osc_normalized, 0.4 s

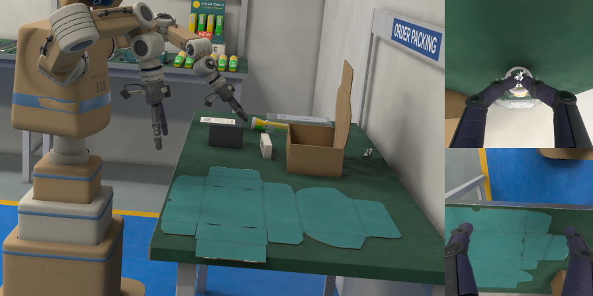R 330 -374 912, 20 0 -98, 0 100 0, 126, tips 0 -74 146, 0 74 147. L 559 351 822, 67 -1 -74, 2 100 0, 6, tips 0 12 145, 0 -11 145. Base. Camera 493 -2064 1347, 0 97 -26, 100 2 8

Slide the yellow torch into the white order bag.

[0.000, 0.000, 0.000, 0.000, 0.000, 0.000, -1.00, 0.000, 0.000, 0.000, 0.000, 0.000, 0.000, 0.125, -0.009, -0.118, -0.003, -0.065, 0.003, 1.00, 0.000, 0.016, 0.008, 0.000, -0.022, 0.018, 0.000, 0.000, 0.000]
